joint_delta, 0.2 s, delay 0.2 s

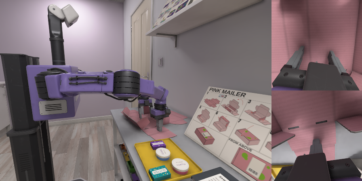R joints 94 35 71 81 -58 -89 -27, 574 -182 15, 0 0 -100, 99 14 0, 0. L joints 91 19 74 71 -50 -77 -26, 580 31 18, -1 -26 -97, -100 6 0, 76. Torso joints 645. Base. Camera 212 -817 362, 32 93 -16, 95 -32 0

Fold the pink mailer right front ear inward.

R503510494590476515659500 L479538522514504465404501 T501 B500500500
